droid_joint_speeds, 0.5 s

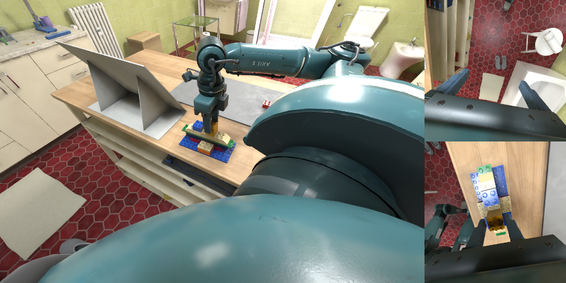R joints 57 81 -54 128 -92 96 29, 334 -335 108, 0 0 -100, 28 -96 0, 41. L joints 113 16 -98 31 -77 108 -150, 611 239 317, 0 0 -100, -25 97 0, 110. Torso joints 398. Base. Head -48 49. Camera 81 -58 462, 44 -48 -76, -74 -67 0

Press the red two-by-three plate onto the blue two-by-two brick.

[0.06, 0.01, 0.05, -0.02, 0.09, 0.08, -0.01, 0.57, 0.00, 0.00, 0.00, 0.01, 0.00, 0.00, 0.00, 0.00, 0.001, 0.000, 0.000, 0.000, 0.00, 0.00]
